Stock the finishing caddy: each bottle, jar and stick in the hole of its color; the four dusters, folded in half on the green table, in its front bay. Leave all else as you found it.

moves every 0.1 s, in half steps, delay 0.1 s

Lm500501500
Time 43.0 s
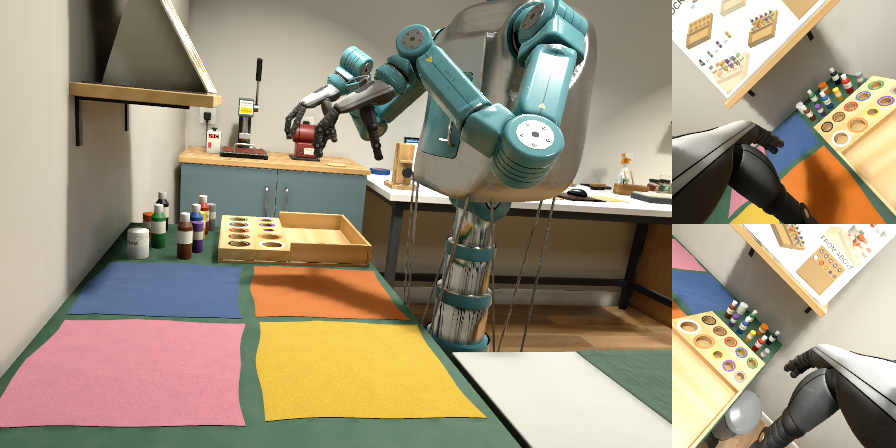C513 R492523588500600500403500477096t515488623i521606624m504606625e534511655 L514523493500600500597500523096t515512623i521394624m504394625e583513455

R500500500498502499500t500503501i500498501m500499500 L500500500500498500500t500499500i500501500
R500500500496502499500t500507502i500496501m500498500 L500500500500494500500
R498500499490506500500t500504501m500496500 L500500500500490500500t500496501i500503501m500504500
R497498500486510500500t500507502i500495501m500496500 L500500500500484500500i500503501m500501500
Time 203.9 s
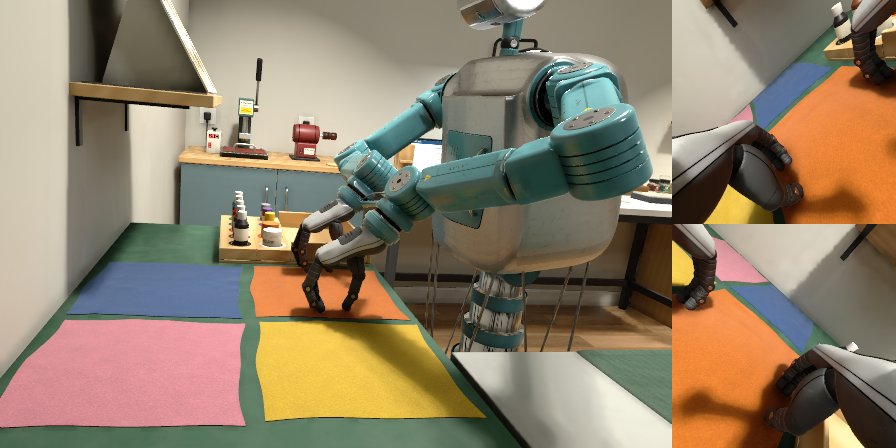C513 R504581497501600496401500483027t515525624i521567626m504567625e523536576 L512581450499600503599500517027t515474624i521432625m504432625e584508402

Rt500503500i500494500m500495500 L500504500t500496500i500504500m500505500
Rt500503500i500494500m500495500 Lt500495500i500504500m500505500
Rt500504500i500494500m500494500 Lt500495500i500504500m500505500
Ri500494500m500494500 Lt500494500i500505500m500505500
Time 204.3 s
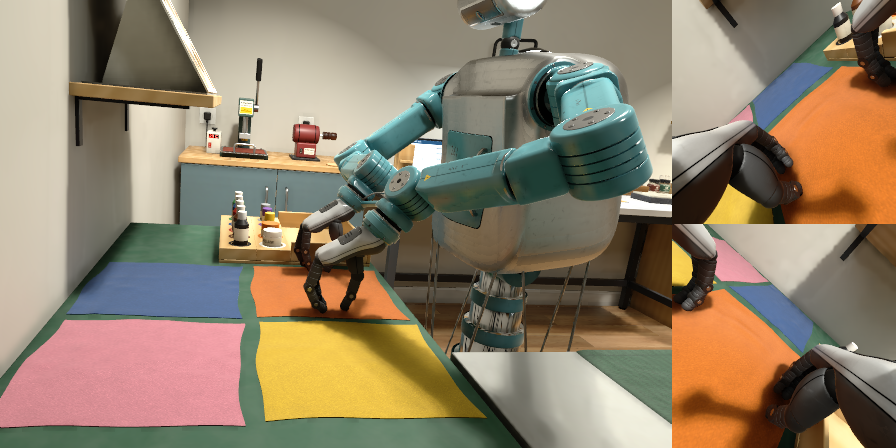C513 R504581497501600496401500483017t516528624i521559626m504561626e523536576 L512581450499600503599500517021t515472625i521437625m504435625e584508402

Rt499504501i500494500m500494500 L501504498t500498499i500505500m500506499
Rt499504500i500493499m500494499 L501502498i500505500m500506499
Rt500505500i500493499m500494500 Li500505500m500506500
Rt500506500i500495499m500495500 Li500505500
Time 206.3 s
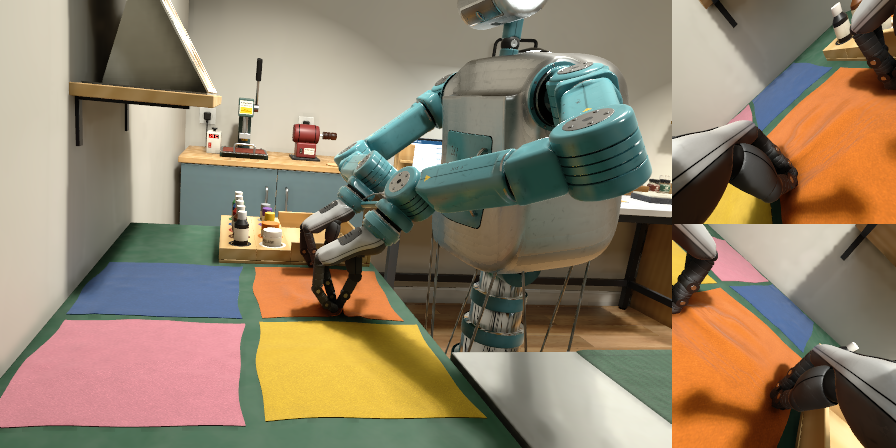C513 R504581497501600496401500483000t514544625i522549625m505546625e523536576 L512582450499600503599500517000t514462623i519454624m504452624e584509402

R500502500
hold
Lm500506497
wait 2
R500494500 L501496498
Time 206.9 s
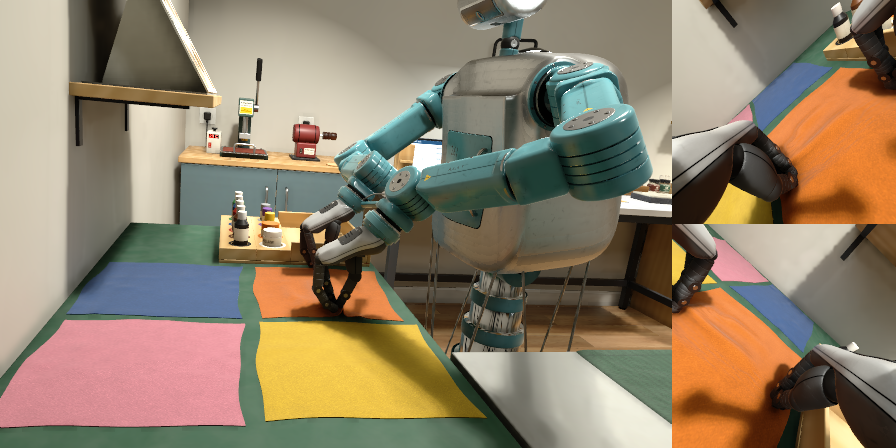C513 R504581497501600496401500483000t514544625i522549625m505546625e523536576 L512581450499600503599500517000t515462623i520454624m504452624e584508402

R500484500 L501486498
R500474500 L500476500503502500500
R500472500 L500470500
R500476500 L500474500
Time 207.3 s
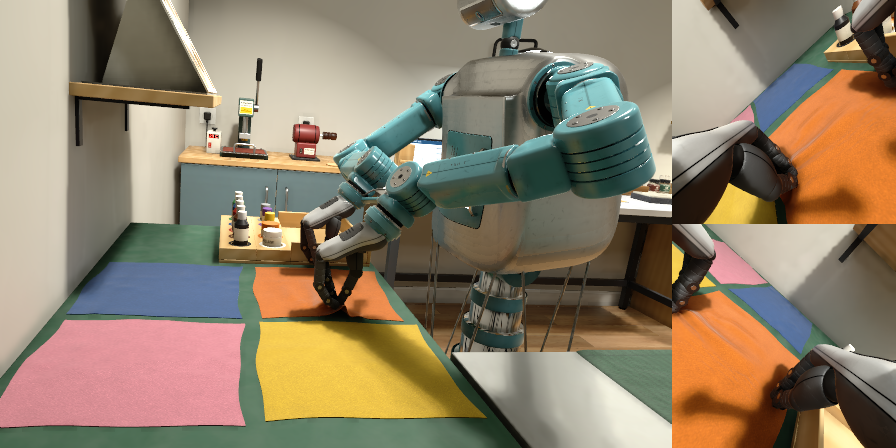C513 R504579497501600496401500483000t514544625i522549625m505546625e522535576 L512579450500600504599500517000t515462624i520454624m504452625e585507401

R501482498t501500499i500501500m500504500 L500482500
R500490500t501499499 L500490500
R500496500
Rt501508497i499494498m500499499
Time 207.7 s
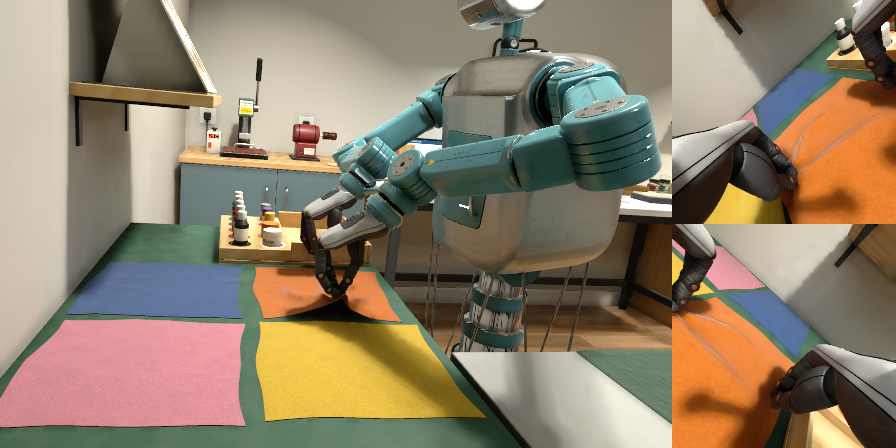C513 R504575497501600496401500483000t514543625i522551626m505549625e521534576 L512575450500600504599500516000t515462624i520454624m504452625e586505400

L500500500
Rt501504499i499497499m499500500
Rt501502499i499498499
Rm500501500
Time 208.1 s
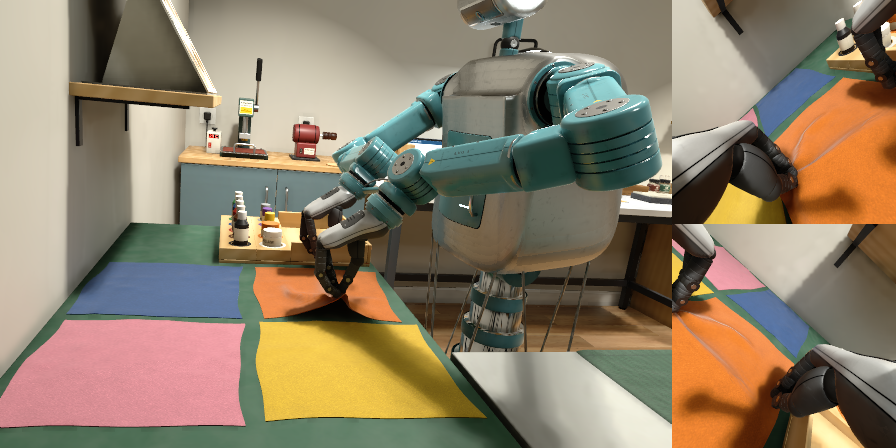C513 R504574497501600496401500483000t514543624i522551626m504549625e521534576 L512575450500600504599500516000t515462624i520454624m504452625e586505400

Ri500498499
Rt501503499m501500500
Rt501504499
Rt501502499i500499499m500501500
R498502499t500495500i500505501m499507501
R498504499t500494500i500506500
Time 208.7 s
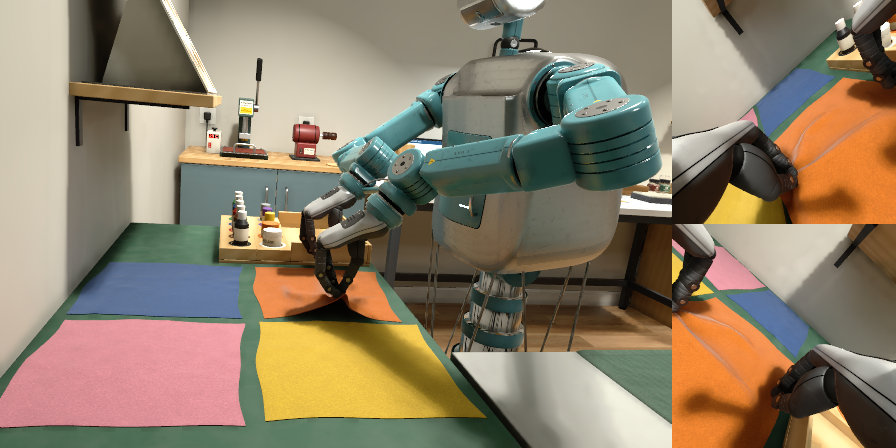C513 R504575497501600496401500483000t514543624i522552625m505550625e521534576 L512575450500600504599500516000t515462624i520454624m504452625e586505400

R498508499t500488500i500512501m500511501
R497510500t500494500i500505500m500504500
R499510502t500492500i500507500m500507500
R499512502t501490500i500509499m500510499
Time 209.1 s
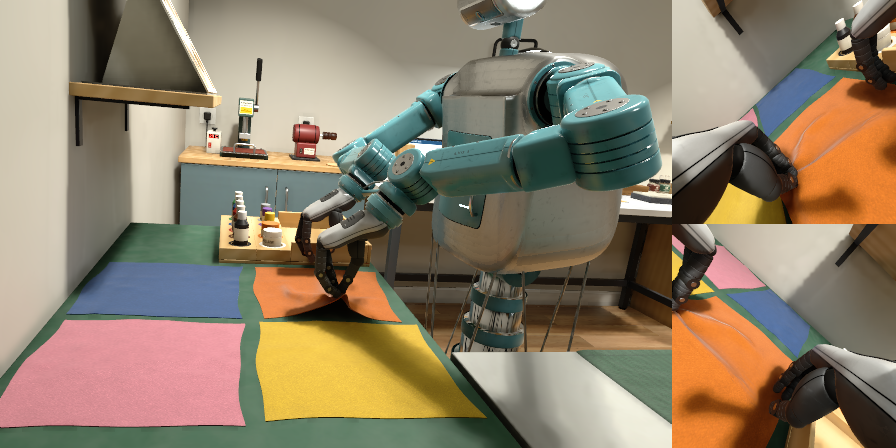C513 R504576497501600496401500483012t514533624i522561626m504560625e522535576 L512575450500600504599500516000t515462624i520454624m504452625e586505400

R500512500t501485501i500514500m500513500
R500512500t501488500m500512500
R500512500t500493500i499507500
R500510500
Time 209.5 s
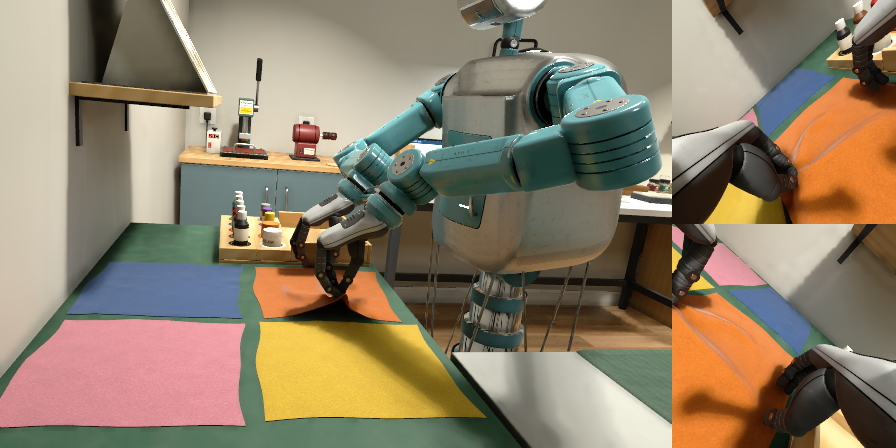C513 R504578497501600496401500483038t515520625i522574626m504573625e522535576 L512575450500600504599500516000t515462624i520454624m504452625e586505400

R500510500
R500508500
R500506500
hold
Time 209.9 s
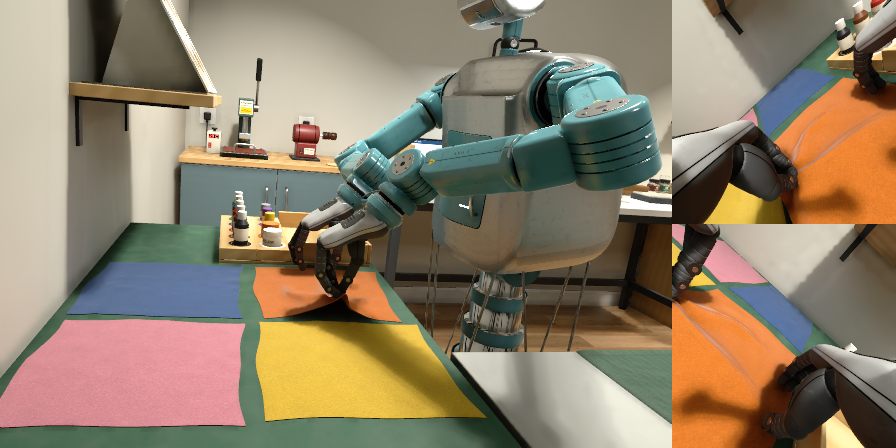C513 R504580497501600497401500483044t515517624i521577626m504576625e523536576 L512575450500600504599500516000t515462624i520454624m504452625e586505400

hold
R500500500
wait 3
R500502500
R500504500
hold
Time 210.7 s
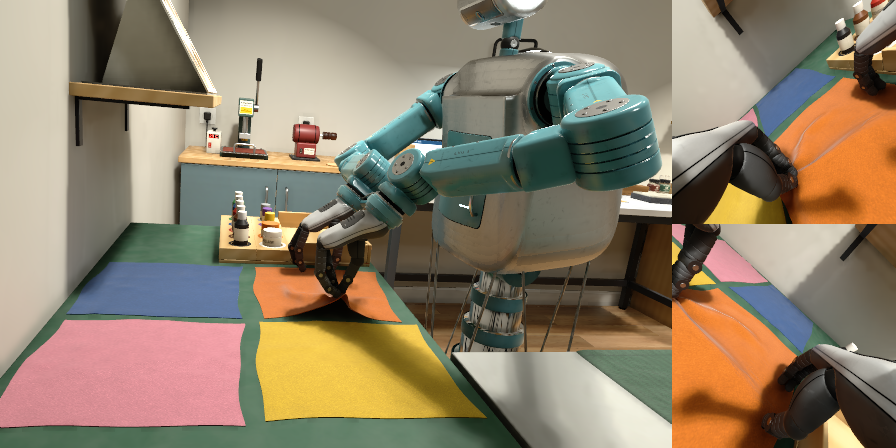C513 R504581497501600496401500483044t515517624i521577626m504576625e523536576 L512575450500600504599500516000t515462624i520454624m504452625e586505400

hold
R500502500
hold
hold
R500504500
hold
Rm501501501
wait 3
Rt500505500i500494500m500496500
hold
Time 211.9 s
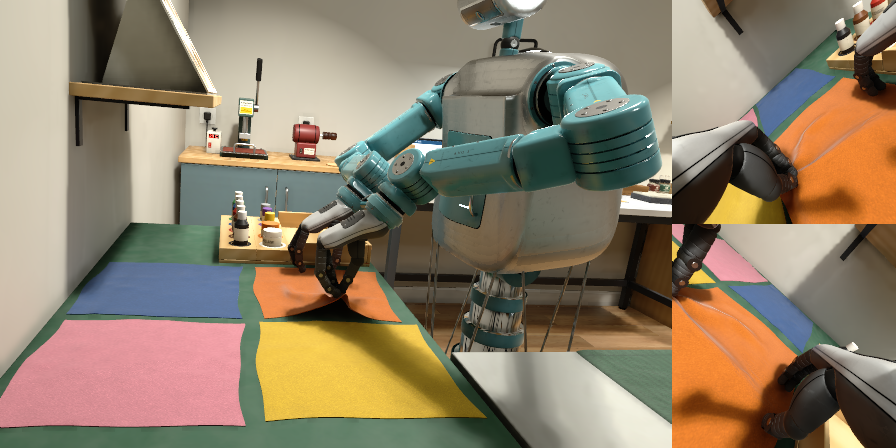C513 R503581497500600497401500483044t515517624i521576626m504576625e523537576 L512575450500600504599500516000t515462624i520454624m504452625e586505400

Rt500505500i500494500m500495500
R503504500t500504500i500494500
Rt500504500i500494500m500500501
Rt500504500i500494500
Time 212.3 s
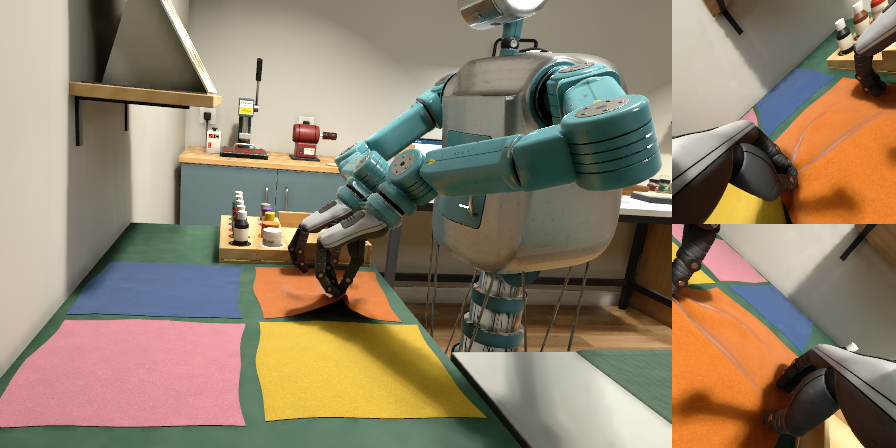C513 R503581497500600496401500483034t515522624i521569626m504574625e523537576 L512575450500600504599500516000t515462624i520454624m504452625e586505400

Rt500504500i500494500
Rt500504500i500494500
Rt500504500i500494500
R503504500t500504500i500494500
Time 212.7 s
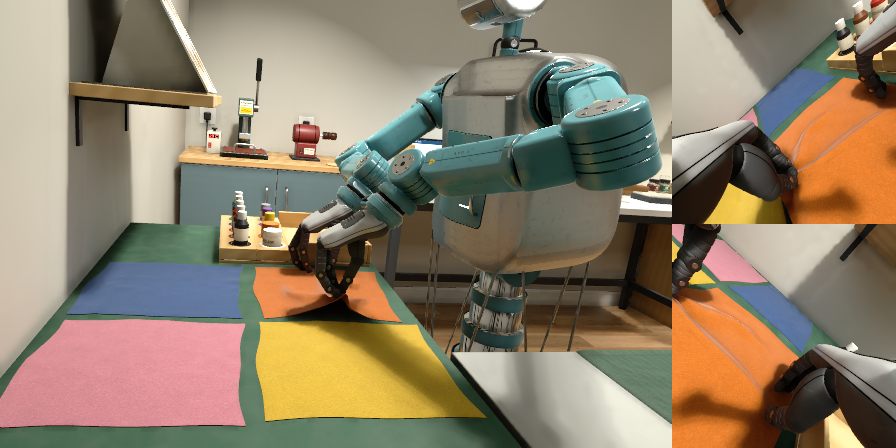C513 R503581497500600496401499483026t515527624i521561626m504575626e523537576 L512575450500600504599500516000t515462624i520454624m504452625e586505400

Rt500504500i500493500
Rt500504500i500493500
Rt500504500i500493499m500499500
Rt500504500i500493498
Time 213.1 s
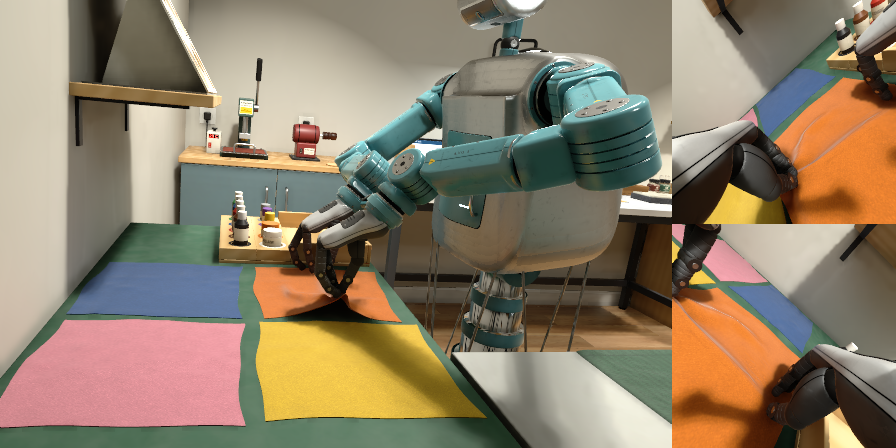C513 R503581497500600497401500483018t515531624i521554626m504575626e523537576 L512575450500600504599500516000t515462624i520454624m504452625e586505400

Rt500504500
Rt500504500
Rt500505500
Rt500505500
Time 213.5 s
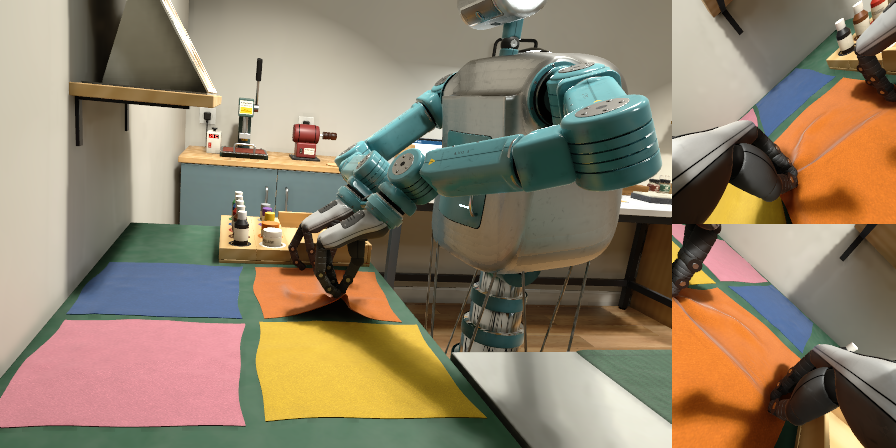C513 R503581497500600497401500483011t516536625i521548625m504575626e523537576 L512575450500600504599500516000t515462624i520454624m504452625e586505400

Rt500506500
Rt500507500
Rt500509499i500501500
hold
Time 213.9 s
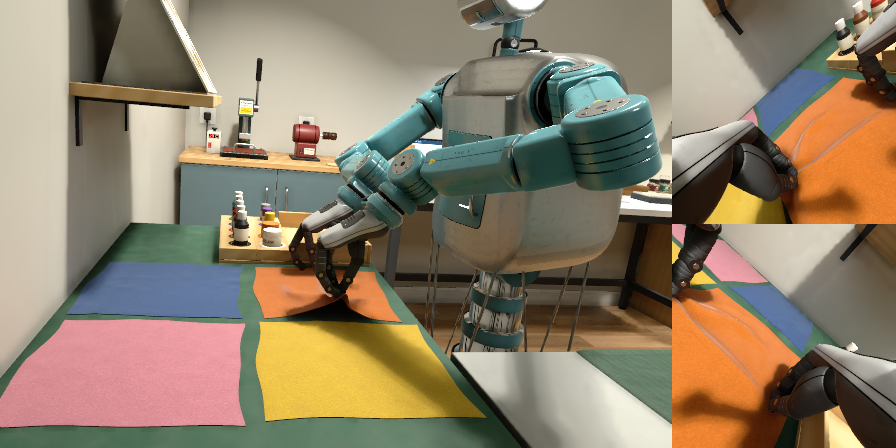C513 R504581497500600496401500483009t515538626i521549625m504575626e523537576 L512575450499600504599500516000t515462624i520454624m504452625e586505400

Rt501508497i499497499m500497499
R497504500t501515494i499491497m500495499
Rt502521491i498486494m500493498
Rt502521491i498485494
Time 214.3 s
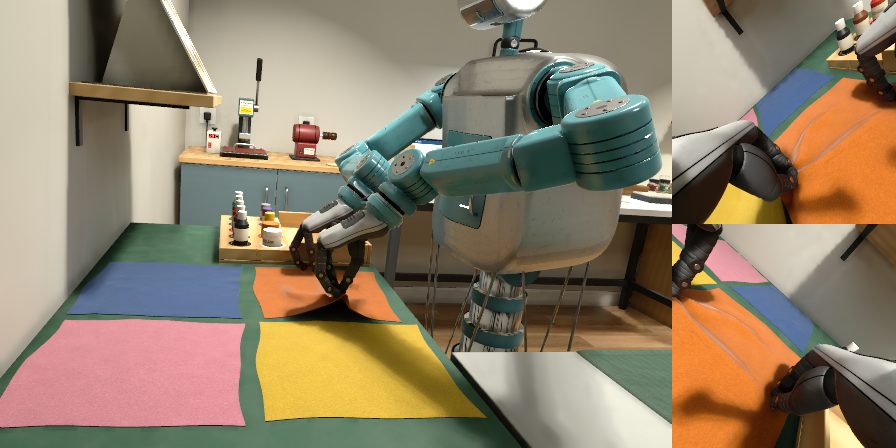C513 R504581497501600496401500483004t515542625i521551626m504573625e523537576 L512575450500600504599500516000t515462624i520454624m504452625e586505400

Rm500496499
hold
R500502500
Ri503485494m500499500
hold
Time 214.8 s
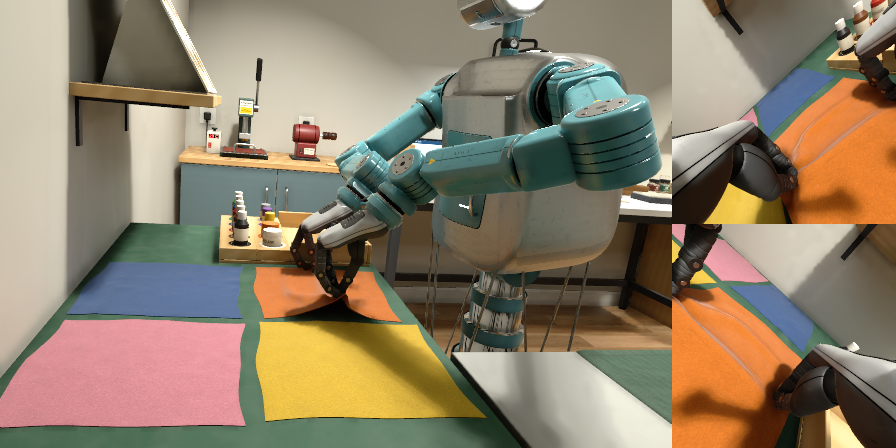C513 R504582497501600496401500483000t510546623i518550625m504567624e523537576 L512575450500600504599500516000t515462624i520454624m504452625e586505400

Rt507518493
hold
Ri500486494m500499500
hold
hold
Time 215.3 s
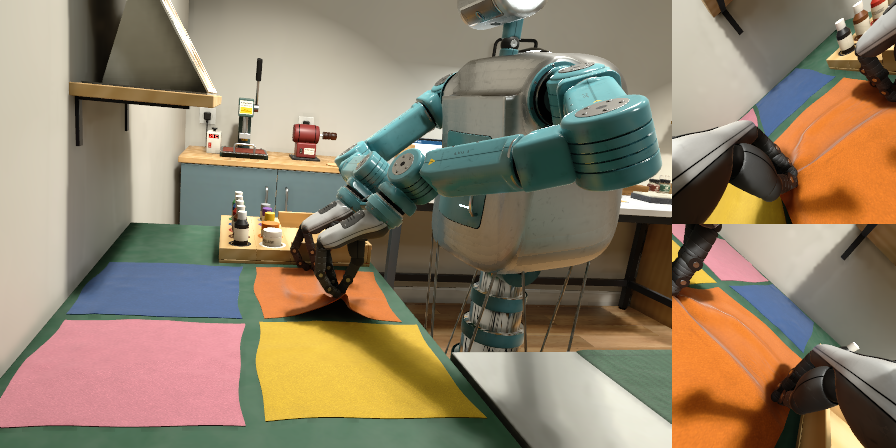C513 R504582497501600497401500483000t509551622i519547625m504567624e523537576 L512575450500600504599500516000t515462624i520454624m504452625e586505400

R500492500
R502484501
R502486501t508513495
hold
hold
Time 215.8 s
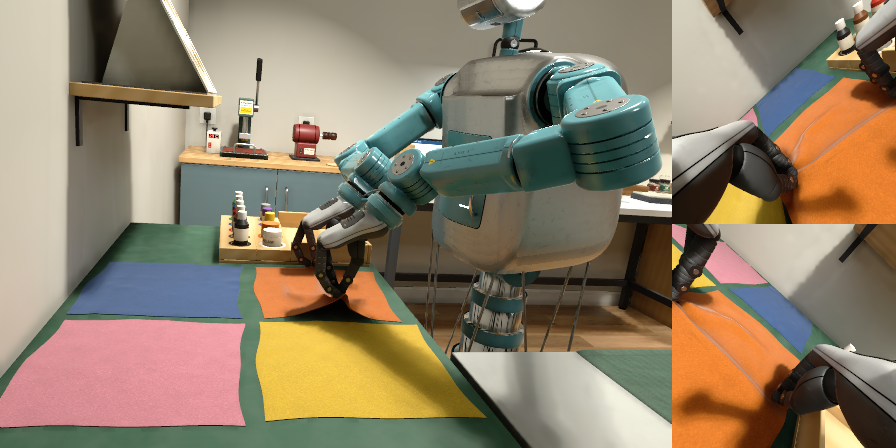C513 R504580497501600496401500483000t509551622i519547625m504566624e523536576 L512575450500600504599500516000t515462624i520454624m504452625e586505400

R500494500t508509496i501492496
R500488500t506501499i502497499m500503501
R502482501t505496501i503501500m500505501
R503480500
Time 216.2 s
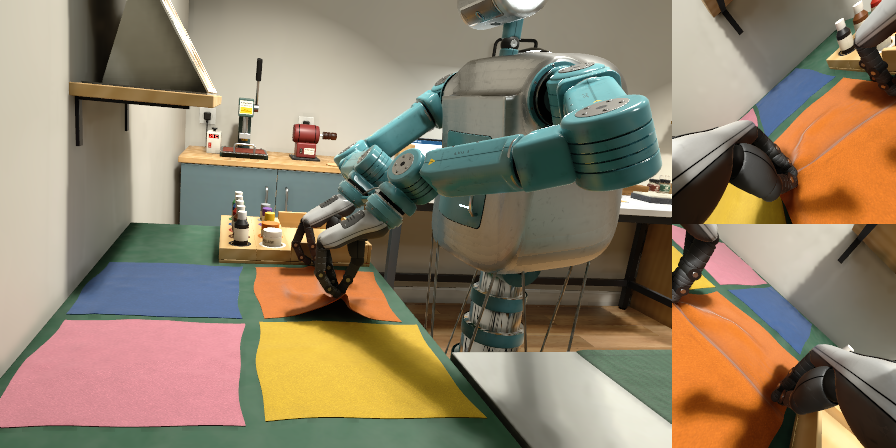C513 R504578497501600497401500483000t510550622i520548625m504567624e523536576 L512575450500600504599500516000t515462624i520454624m504452625e586505400

R500482500
R500488500t503494502i501503502m500499501
R500494500m500496501
Rt502495501
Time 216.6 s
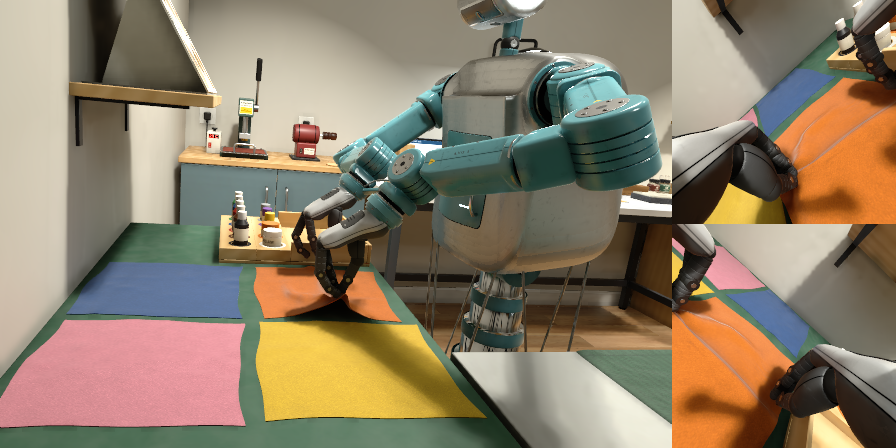C513 R504575497501600496401500483000t511547622i522549625m504571625e522535576 L512575450500600504599500516000t515462624i520454624m504452625e586505400

Rm500494500
Rm500494499
Rt502500500
Rt501495502i501507502m500494497
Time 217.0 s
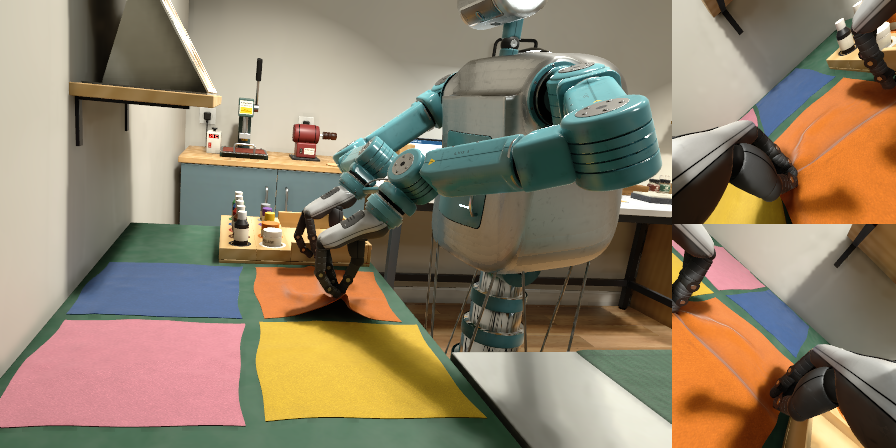C513 R504574497501600496401500483000t512543623i523551626m504564625e522535576 L512575450500600504599500516000t515462624i520454624m504452625e586505400

Rt500479504i499525504m501485486
Rt501464503i496539501m501483469
Rt502461500i496542497m501488463
Rt502468497i496526496m501495469
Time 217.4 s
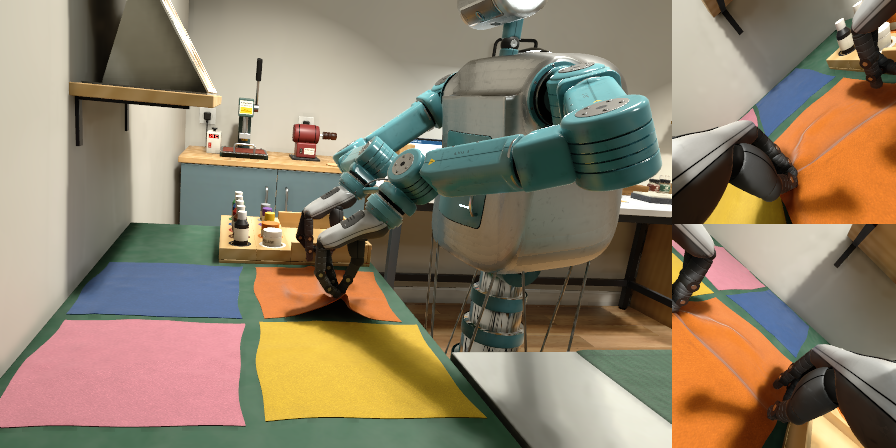C513 R504574497501600496401500483022t513524627i522575629m505547608e522535576 L512575450500600504599500516000t515462624i520454624m504452625e586505400

Rt501479496i495516495m501499484
Rt501488497m501499493
Rm500501495
Rt500497499i499502500
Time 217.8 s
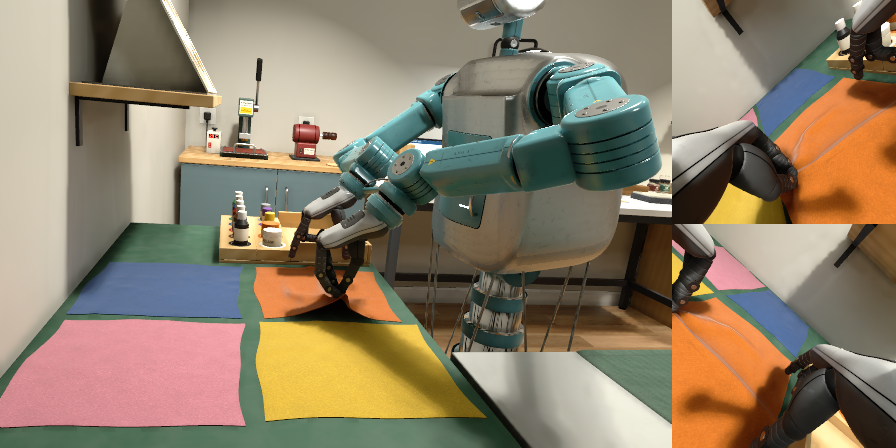C513 R504574497501600496401500483067t515491624i516604624m506543578e522535576 L512575450500600504599500516000t515462624i520454624m504452625e586505400

Rm500501498
hold
Rt500503501i500495502
Rt500504501
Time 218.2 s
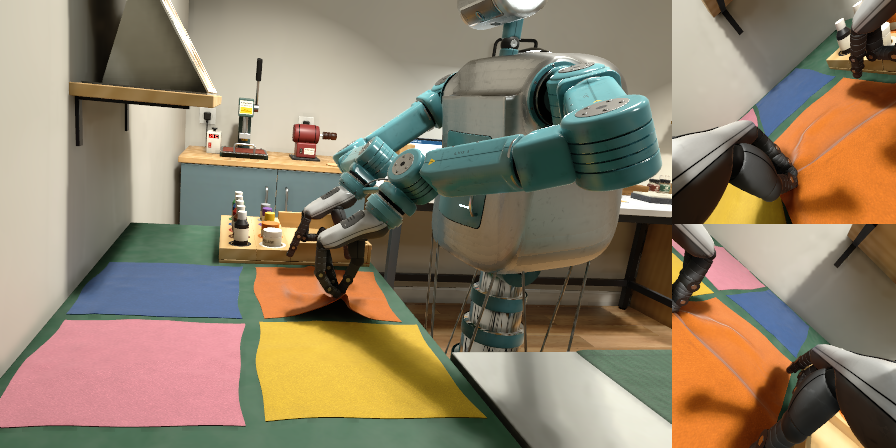C513 R504574497501600496401500483072t515488623i515606624m506544574e522535576 L512575450500600504599500516000t515462624i520454624m504452625e586505400

R500504500t500505501
R500506500t500508501i500494501
R498508499t500508500i500495500
R498510499t500511500i500491500
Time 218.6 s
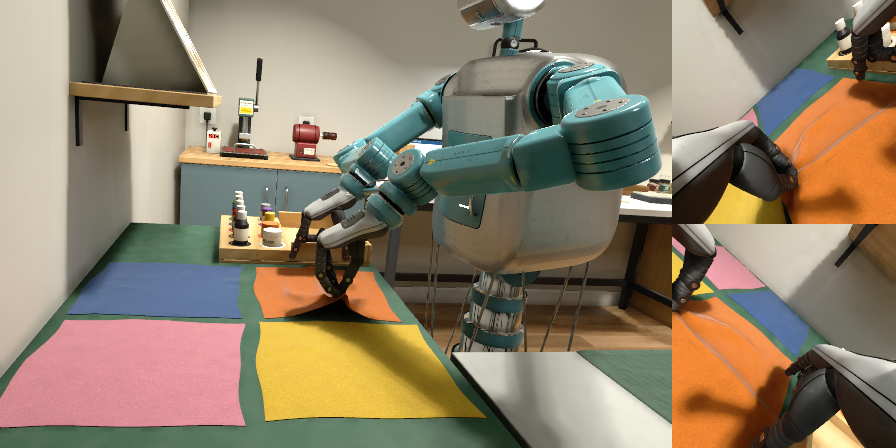C513 R504575497501600496401500483062t515494624i515599626m506544574e522535576 L512575450500600504599500516000t515462624i520454624m504452625e586505400

R500510500t500505500i500491499
R499508502t500506500i500489500
R497508500t500507500i500496500
R498508499t500512500i500495500
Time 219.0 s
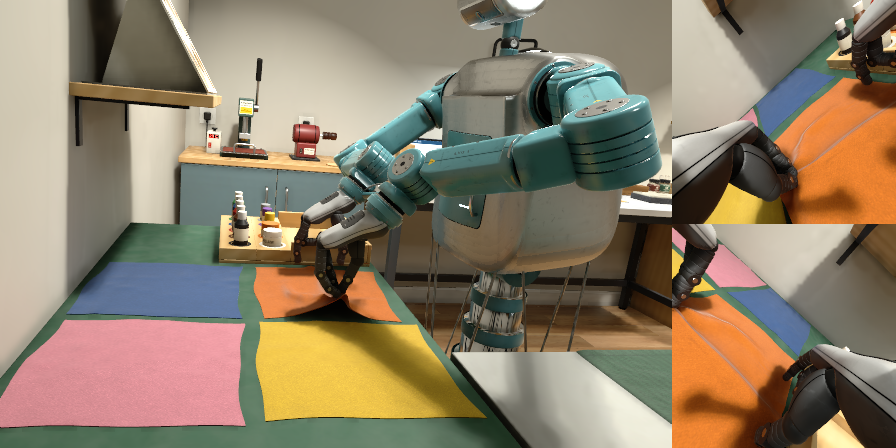C513 R504577497501600496401500483047t515503624i515587625m506544574e522536576 L512575450500600504599500516000t515462624i520454624m504452625e586505400

R501508498t500505500i500495500
R500508500t500504500
R500506500t500503500i500495500
R500506500t500508500i500495500
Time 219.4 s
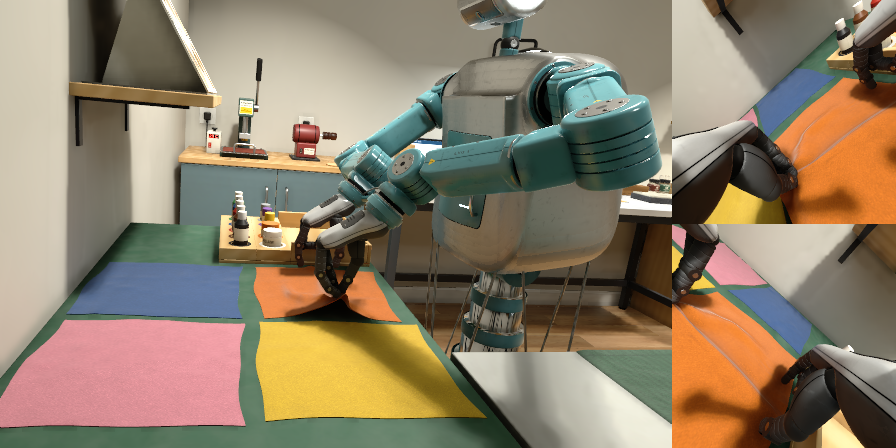C513 R504579497501600496401500483035t515512624i516581625m506544574e523536576 L512575450500600504599500516000t515462624i520454624m504452625e586505400

R500506500t500504500i500495500
R500506500t500503500i500495500
R499504502t500503500i500495500
Rt500503500
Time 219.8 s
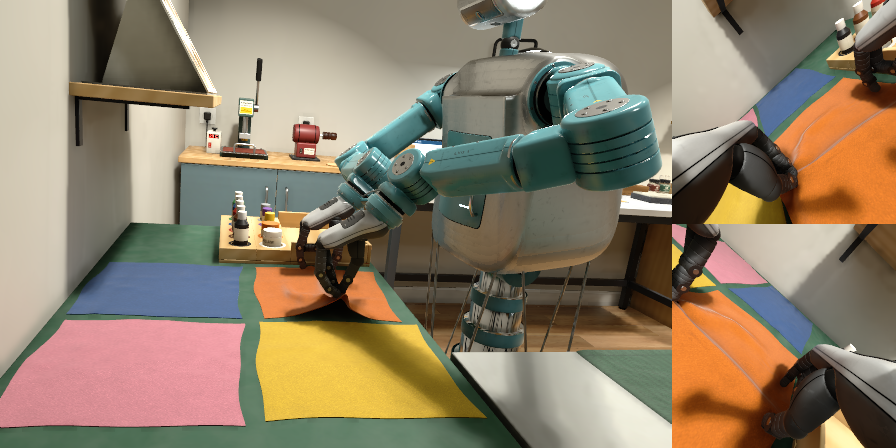C513 R504580497501600496401500483027t515518624i516575626m506544574e523537576 L512575450500600504599500516000t515462624i520454624m504452625e586505400

R500502500t500504500
Rt500504499i500495499m500500499
Rt500501500i500499500m500500499
Rt500502500i500497500
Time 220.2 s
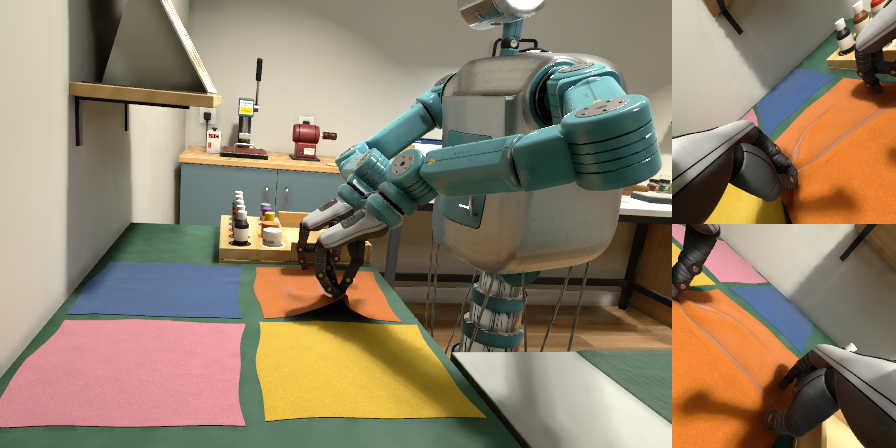C513 R504580497501600497401500483020t515522624i516571625m506544574e523537576 L512575450500600504599500516000t515462624i520454624m504452625e586505400

Rt499500500i499501500m500500501
Rm500500501
R500502500t500499500
Ri500501500
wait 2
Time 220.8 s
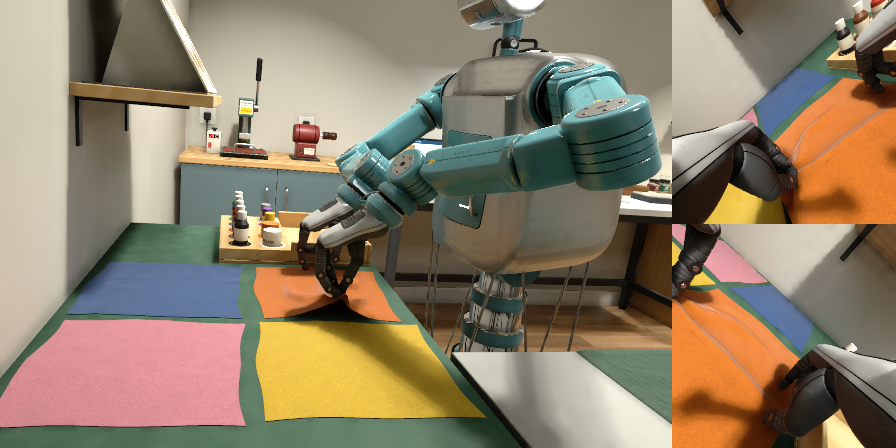C513 R504581497501600496401500483020t515522624i515571625m506544574e523537576 L512575450500600504599500516000t515462624i520454624m504452625e586505400

hold
R500502500
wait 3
Rt500502500i500497500
Rt500504500i500496500
Ri500496500
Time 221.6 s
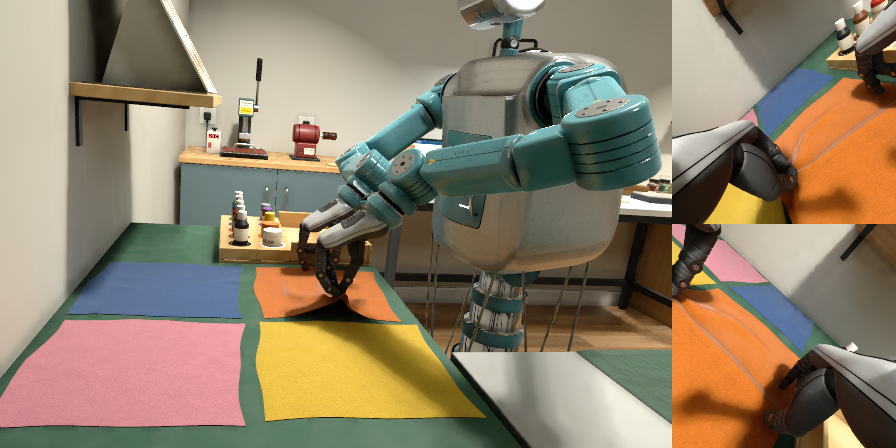C513 R504581497501600496401500483019t515523624i515570625m506544574e524537576 L512575450500600504599500516000t515462624i520454624m504452625e586505400

Rt500504500i500496500
Rt500503500i500496500
Rt500503500i500496500
Rt500503500i500495500
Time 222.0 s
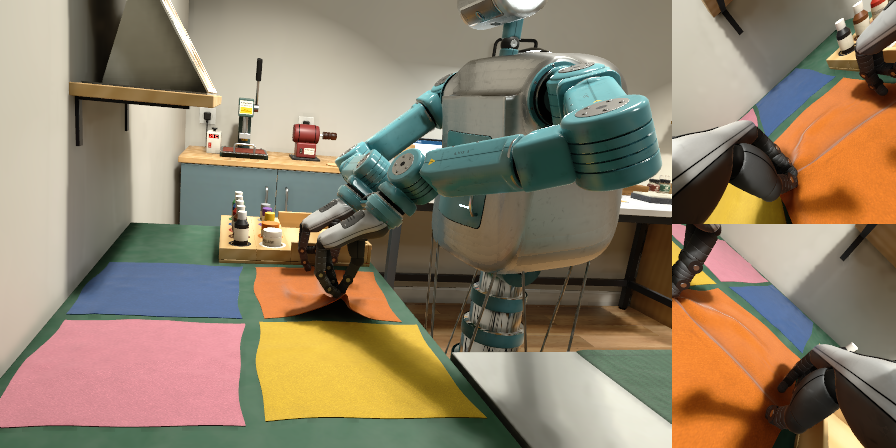C513 R504581497501600496401500483012t515528624i515565625m506544574e524537576 L512575450500600504599500516000t515462624i520454624m504452625e586505400

Rt500503500i500495500
Rt499503500i500495500
Rt500503500i501495500
Rt500504500i501495500
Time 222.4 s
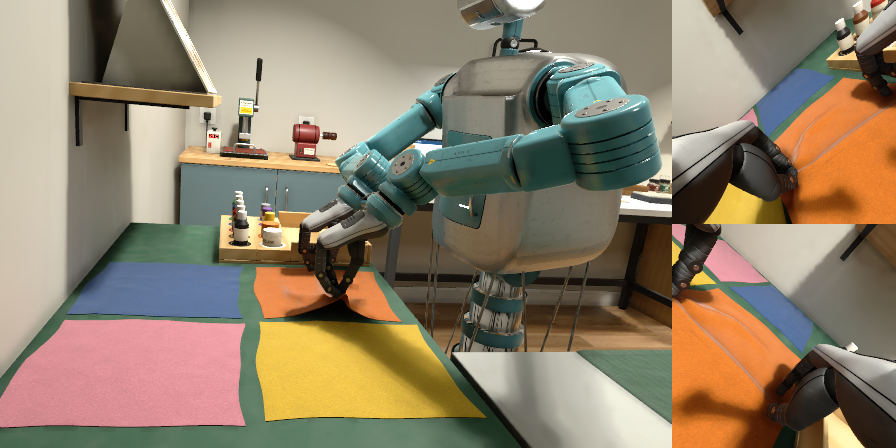C513 R504581497501600496401500483005t515531624i516559625m506544574e524537576 L512575450500600504599500516000t515462624i520454624m504452625e586505400

Rt500504500i501495500
Rt500504500i500495500
Rt500504500i500495500
Rt500504500i501495499
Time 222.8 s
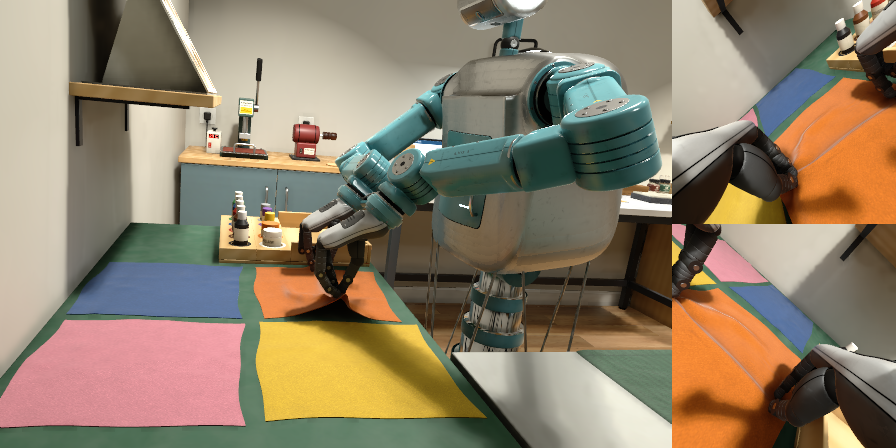C513 R504581497501600496401500483000t515536624i516554626m506544574e524537576 L512575450500600504599500516000t515462624i520454624m504452625e586505400

Rt500504500i501495498
R500502500t500504500i501496499
Rt500505500
Rt500506500i500497499
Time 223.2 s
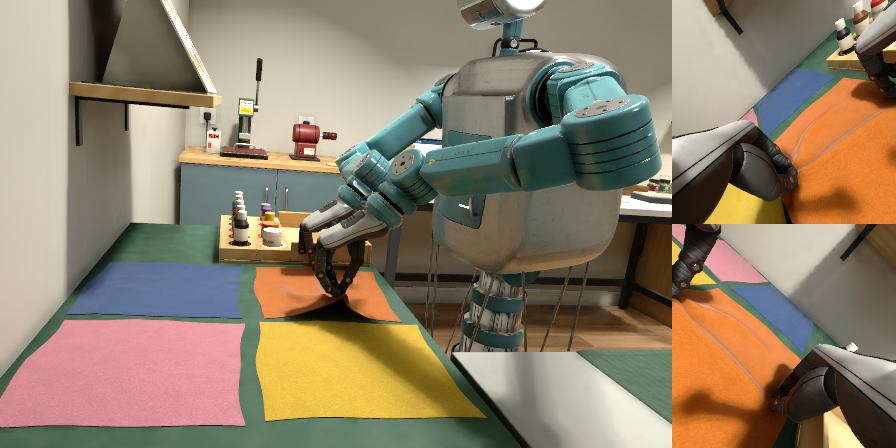C513 R504581497501600496401500483000t515539625i517551625m506544574e524537576 L512575450500600504599500516000t515462624i520454624m504452625e586505400

Rt500507500i500496499
Rt500508499
Rt501506498i501495499
Rt501511496i502488496m500500498
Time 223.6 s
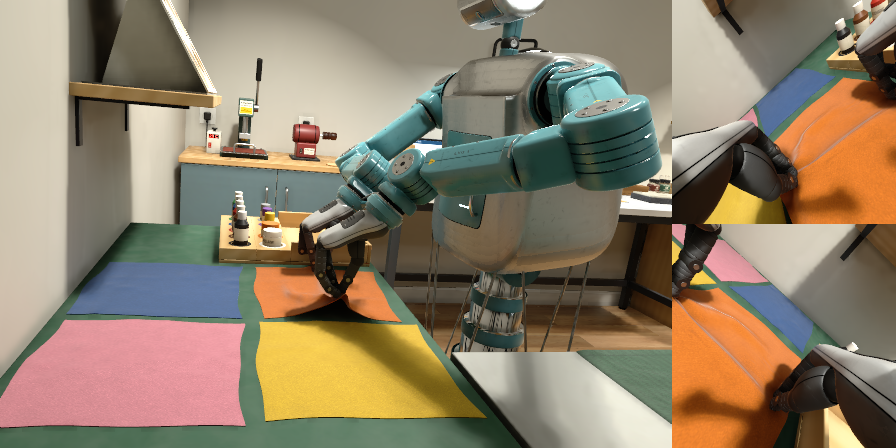C513 R504581497501600496401500483000t515541626i517552626m506544574e524537576 L512575450500600504599500516000t515462624i520454624m504452625e586505400

Rt501516494i503482493m500500497
Rt502520492i503481492m500500497
Ri503482492m500500497
Rm500500497
Rm500500497
